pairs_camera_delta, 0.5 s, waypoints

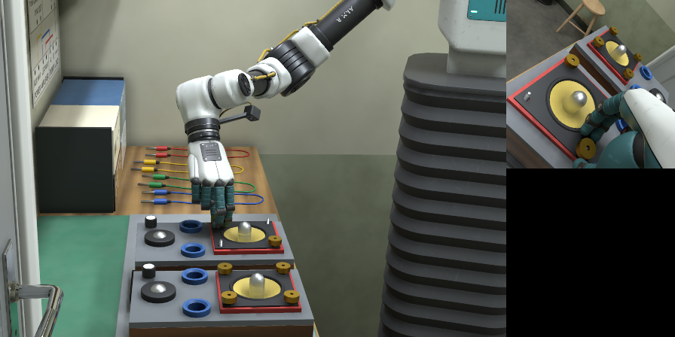R -65 88 1432, -5 94 34, 30 34 -89, 27, tips 15 26 124, 23 68 126, 6 69 125, -10 40 66, -21 39 59. Base. Camera 697, 4 -94 -34

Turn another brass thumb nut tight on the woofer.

position x=+0 y=+0 z=-1 rotation rx=+1.2 ry=-25.7 rz=-9.7 grip=-25 thumb thumb_x=+0 thumb_y=+13 thumb_z=-2 index index_x=+0 index_y=-11 index_z=-1 middle middle_x=+0 middle_y=-8 middle_z=-1 ring ring_x=+0 ring_y=+0 ring_z=-2 little little_x=+0 little_y=+0 little_z=-2 | base forward=+0 left=+0 turn_left=+0.0
